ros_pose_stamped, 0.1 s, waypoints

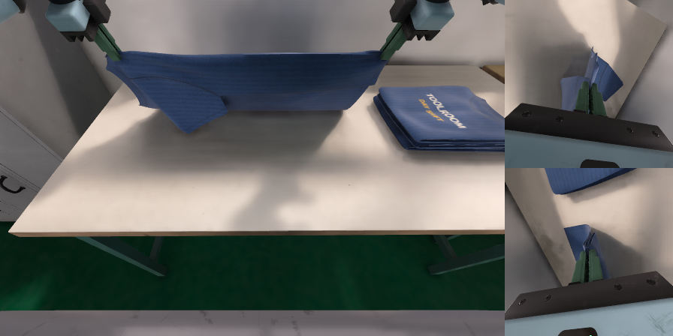R 703 -311 1037, 36 1 -93, -93 0 -36, 4. L 700 317 1036, 35 -1 -94, 94 2 35, 4. Base. Head 0 52. Camera 213 0 1227, 62 0 -79, 0 -100 0
right_pose: {position: {x: 0.7035, y: -0.3114, z: 1.0368}, orientation: {x: -0.695, y: 0.696, z: -0.126, w: 0.130}}
right_gripper: {position: 0.0038}
left_pose: {position: {x: 0.6996, y: 0.3172, z: 1.0361}, orientation: {x: 0.691, y: 0.700, z: 0.122, w: 0.133}}
left_gripper: {position: 0.0039}
base: {forward: 0.0000, left: 0.0000, turn_left: 0.000}
head: {pan: 0.000, tilt: 0.908}

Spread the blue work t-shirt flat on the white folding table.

right_pose: {position: {x: 0.7081, y: -0.3114, z: 1.0506}, orientation: {x: -0.690, y: 0.696, z: -0.138, w: 0.141}}
right_gripper: {position: 0.0000}
left_pose: {position: {x: 0.7042, y: 0.3171, z: 1.0499}, orientation: {x: 0.689, y: 0.697, z: 0.137, w: 0.142}}
left_gripper: {position: 0.0005}
base: {forward: 0.0002, left: -0.0003, turn_left: 0.001}
head: {pan: -0.011, tilt: 0.910}
